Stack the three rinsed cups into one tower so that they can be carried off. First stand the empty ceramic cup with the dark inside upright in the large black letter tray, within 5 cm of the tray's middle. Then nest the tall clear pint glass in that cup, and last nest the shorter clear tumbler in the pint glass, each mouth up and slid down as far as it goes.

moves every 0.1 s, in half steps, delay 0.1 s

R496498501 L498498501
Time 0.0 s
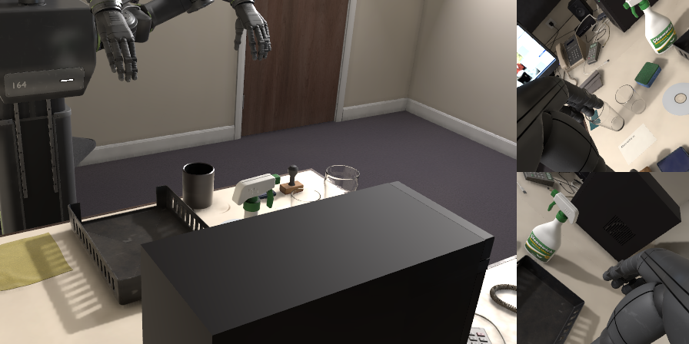C525 R436589559500600500551500414080t513490603i518589604m503590605r489590602l476588586e349533566 L500595635500600500448500586081t513510603i518411604m503410605r489410602l476412586e459575720

Lt500501500i500498500
Lt500507497i500492496m500495498r500498499
R498500501 Lt500514493i500488493m500490494r500492496l500496497
Lt499517489i500483489m500483488r500486492l499491493
Lt500514489i500485489m500487491r500485490l498485486
Lt500507493i500489491m500491493r500491493l498487488
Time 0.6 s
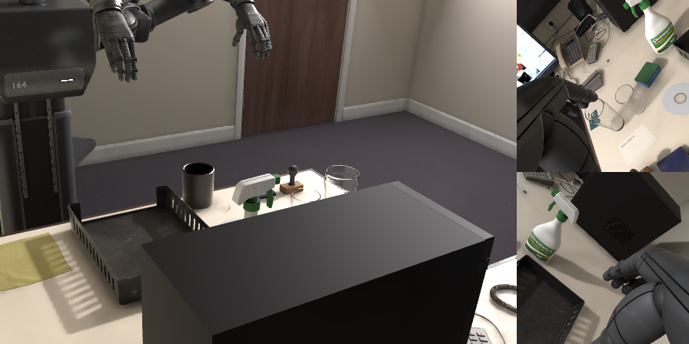C525 R436589559500600500551500414080t513490603i518589604m503590605r489590602l476588586e349533566 L500595635500600500448500586081t512528593i518397597m503395595r489397595l476405580e459575720

Lt500503496i500493493m500495496r500494495
Lt500501498i500499497r500495496
Li500497495l499497496
Lm500499499r500498498l499497496
L494502498t500498503i500504503m500503503r500504503l501502502
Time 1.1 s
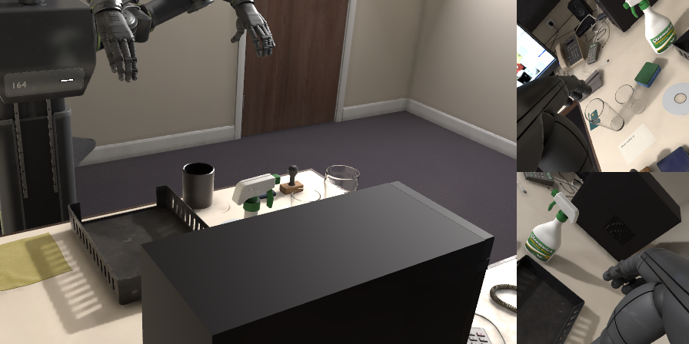C525 R436589559500600500551500414080t513490603i518589604m503590605r489590602l476588586e349533566 L500595635500600500448500586081t513531589i517392592m503390591r489389588l475397573e459575720

L484522489500506500500t500496505i500505504m500505504r500506505
L473546478500514500500t500496504i500505504m500505504r500506504
L458576465500520500500t500496503m500504503
L448596456500522500500
L442608450500524500500t500500499i500502501m500501500
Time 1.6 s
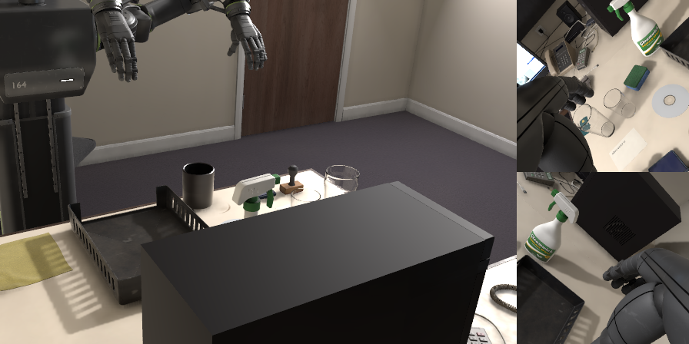C525 R436589559500600500551500414080t513490603i518589604m503590605r489590602l476588586e349533566 L496604631500600500455500590081t513526594i517396595m503396596r489396593l476401577e459576720

L440612447498526499500t500495503i500505503m500503501
L438614447498528499500t500499500i500501500m500501500
L440614447498530499500t500496502i500502501m500501501
L438616449500530500500t500492504i500504502m500502501
L440616449500528500500t500491505m500503501
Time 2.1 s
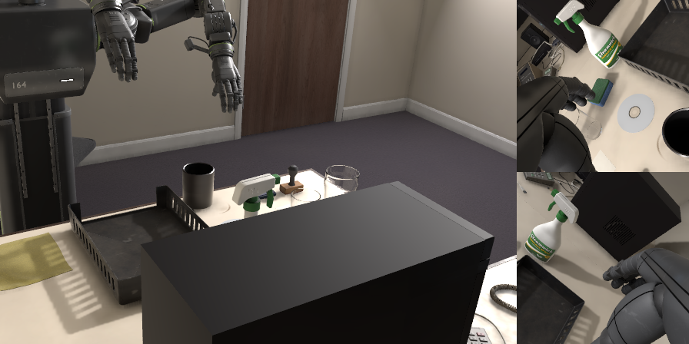C525 R436589559500600500551500414080t513490603i518589604m503590605r489590602l476588586e349533566 L482631618500600500476500597081t513521597i517401597m503398597r489396593l476401577e466579714

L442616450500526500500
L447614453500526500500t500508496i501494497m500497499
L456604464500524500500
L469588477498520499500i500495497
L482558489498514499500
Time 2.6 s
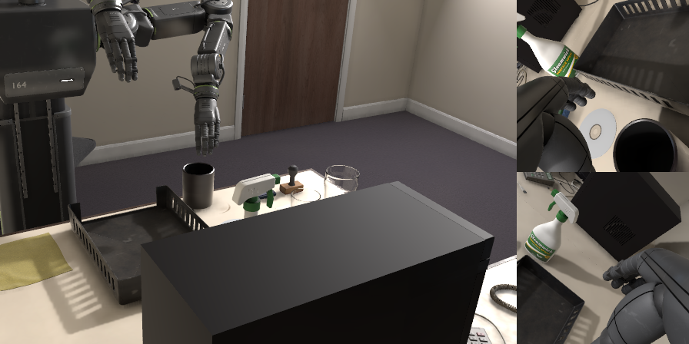C525 R436589559500600500551500414080t513490603i518589604m503590605r489590602l476588586e349533567 L473655609500600500494500600081t512524596i518397596m503397597r489396593l476401576e477587703

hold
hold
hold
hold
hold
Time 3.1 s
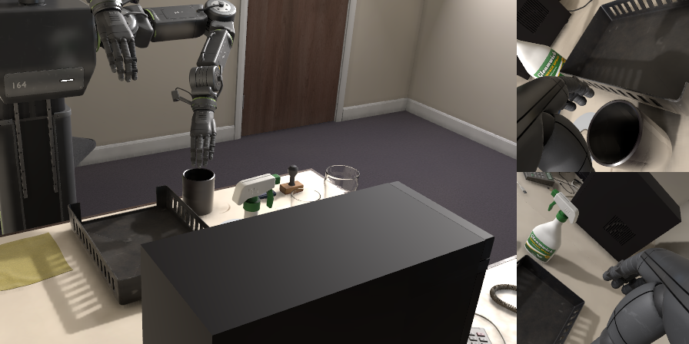C525 R436589559500600500551500414080t513490603i518589604m503590605r489590602l476588586e349533567 L472658609500600500498500600081t512525595i517397595m503397597r489396593l476400576e478589702

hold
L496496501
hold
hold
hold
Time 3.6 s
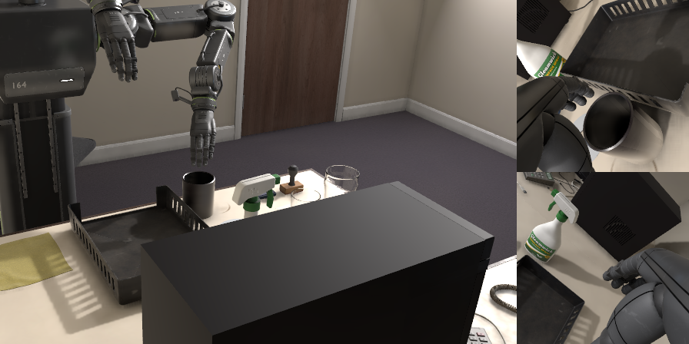C525 R436589559500600500551500414080t513490603i518589604m503590605r489590602l476588586e349533567 L472658609500600500498500600081t512525595i517397595m503397597r489396593l476400576e478589702

L498498493500488500500
L498498485500476500500
L499498475500466500500
L499498468500460500500
L500498463500456500500
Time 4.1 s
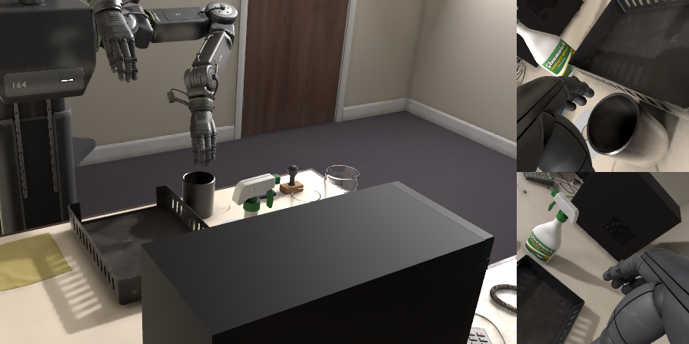C525 R436589559500600500551500414080t513490603i518589604m503590605r489590602l476588586e349533567 L472658605500600500481500598081t512525595i517397595m503397597r489396593l476400576e480592699

L501498459500452500500
L501498459499452498500
L501498461499454498500
L499498466499460498500
L499498475500464500500
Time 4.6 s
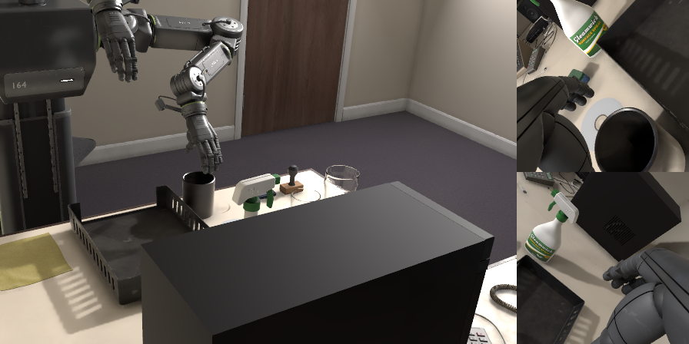C525 R436589559500600500551500414080t513490603i518589604m503590605r489590602l476588586e349533567 L472658597500600500449500586081t512525595i517397595m503397597r489396593l476400576e484601688

L498498485500476500500
L498498493
hold
hold
hold
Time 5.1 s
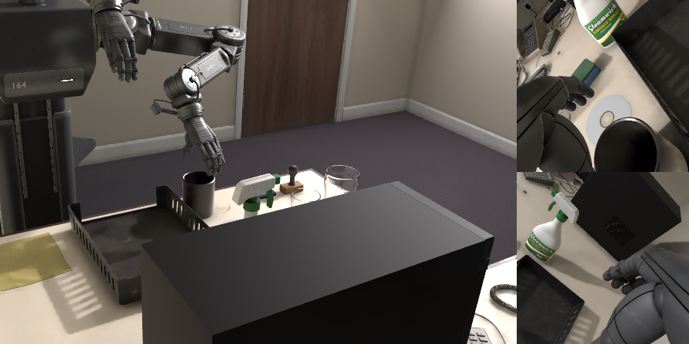C525 R436589559500600500551500414080t513490603i518589604m503590605r489590602l476588586e349533567 L473658595500600500440500580081t512525595i517397595m503397597r489396593l476400576e485603684

L499532504t500495503i500505504m500505504r500505504l500506505
L500562506t500489506i500511507m500511507r500510507l500511509
L500570506t500489507i500512508m500512508r500511507l500511508e500516494
L499556504i500513507m500512505r500512505l500510506
L499532504i500513504m500513502r500512503l501510505
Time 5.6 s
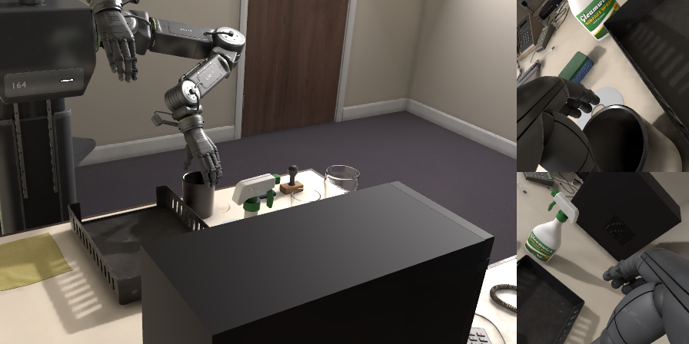C525 R436589559500600500551500414080t513490603i518589604m503590605r489590602l476588586e349533567 L473667595500600500441500580081t512515601i517407603m503408604r489406600l476413586e485605684

L498514501t500494502i500513502m500512500r500510502l500506503
Lt500489502i500498499m500512500r500510501l500505502
Lt501490503i500499500m500499501r500504500l500497499
Lt501480504i500506502m500502501
Lt501469503i500516503m500507500
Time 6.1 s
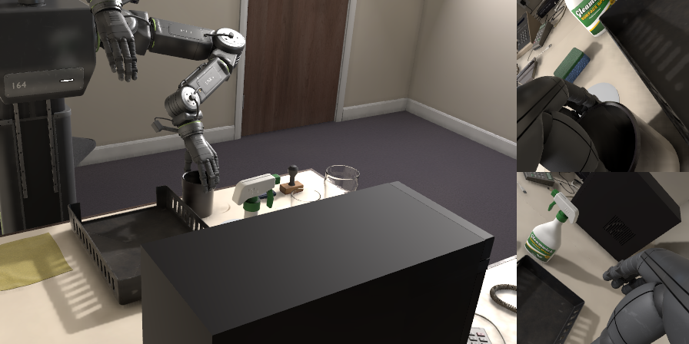C525 R436589559500600500551500414080t513490603i518589604m503590605r489590602l476588586e349533567 L473670596500600500441500581080t512508604i518414605m503417606r489420602l477420590e485606683

Lt501467502i499519503m500511499r500506500
Lt501466502i499522502m501515499l500501500
Li499520502r501507501l500503501
Li499518501r501507501
L498488501500502500500i499516501
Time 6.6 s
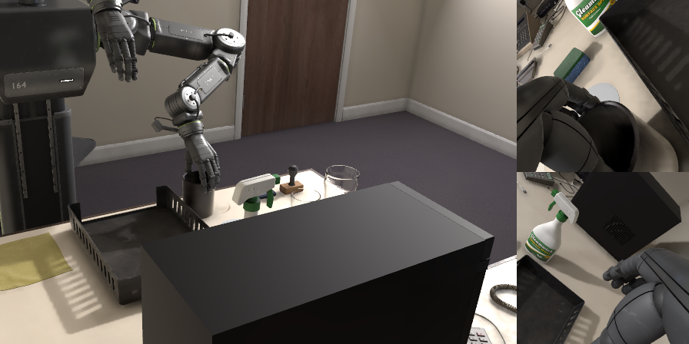C525 R436589559500600500551500414080t513490603i518589604m503590605r489590602l476588586e349533567 L473670595500600500441500581076t512507604i518418606m503418605r489421602l477422590e485606683

L498466501500504500500
L498434499499508498500
L498404501499510498500i499516502r501505500
L490382497498510499500
L484374491500510500500
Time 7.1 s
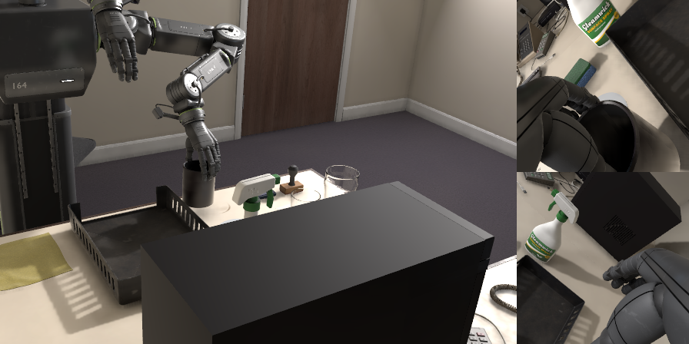C525 R436589559500600500551500414080t513490603i518589604m503590605r489590602l476588586e349533567 L473656595500600500445500583076t513506605i518418606m503418605r489420602l477422590e485601686

L471386479500512500500t499467501r501506500
L460412466500514500500
L444450450500514500500
L427486435500514500500e518528401
L419518420500514500500e515526382
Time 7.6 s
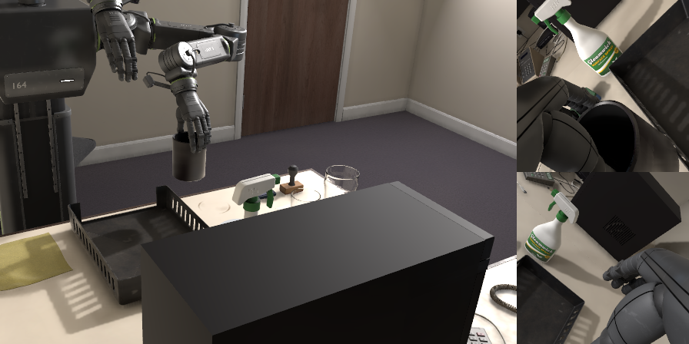C525 R436589559500600500551500414080t513490603i518589604m503590605r489590602l476588586e349533567 L464641587500600500453500588075t513505605i518418606m503418605r489420602l477422590e487602676

L416536407500514500500e510510365
R496498501 L427544394500514500500e502498361
L441548385500514500500t498469501m501515499r501507500e492490362
L458550380498514499500e483490372
L468554379498512499500e474504382
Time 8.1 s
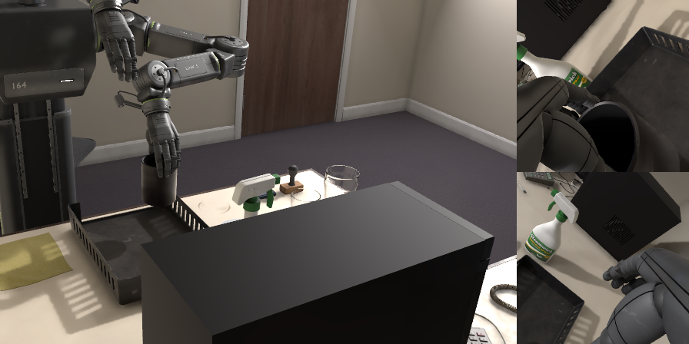C525 R436589559500600500551500414080t513490603i518589604m503590605r489590602l476588586e349533567 L451649568499600501461499592075t513505605i518418606m503418605r489421602l477422590e488603653

L477562391498512499500e470520402
L485572415498512499500e469536427
L491572443498510499500e475542455
L496562472498510499500e483542480
L496546491498508499500e491532495
